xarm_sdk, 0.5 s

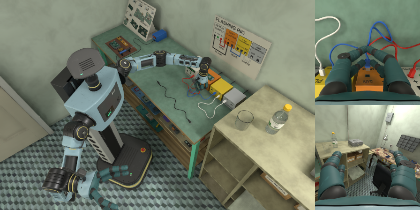R 456 -411 471, 96 28 -7, 29 -94 18, 112, tips 19 -66 131, 19 66 131, -19 66 131, -19 -66 131. L 513 467 56, -6 -9 -99, -87 49 0, 0, tips 19 4 131, 19 -6 132, -19 -12 130, -19 13 130. Base. Camera 687 -510 1157, -29 53 -80, 92 39 -7
right.set_servo_cartesian([455.9, -410.5, 471.4, 112.0, -79.0, 84.7])
right.set_gripper_position(850)
right.move_thumb(18.6, -65.9, 131.2)
right.move_index(18.6, 65.7, 131.2)
right.move_middle(-18.6, 65.7, 131.2)
right.move_ring(-18.6, -65.7, 131.2)
left.set_servo_cartesian([513.1, 467.3, 56.1, 179.9, -6.3, -119.6])
left.set_gripper_position(0)
left.move_thumb(18.6, 3.5, 130.7)
left.move_index(18.6, -6.2, 131.7)
left.move_middle(-18.6, -11.8, 130.3)
left.move_ring(-18.6, 12.9, 130.5)
base.move(0.0, 0.0, 0.0)

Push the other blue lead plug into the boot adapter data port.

right.set_servo_cartesian([456.1, -410.5, 471.3, 111.7, -79.0, 85.0])
left.set_servo_cartesian([518.7, 479.2, 54.6, 179.9, -4.0, -120.9])
left.move_thumb(18.5, -18.5, 117.1)
left.move_index(18.6, 26.9, 108.7)
left.move_middle(-18.6, 18.5, 111.8)
left.move_ring(-18.6, -17.8, 111.9)
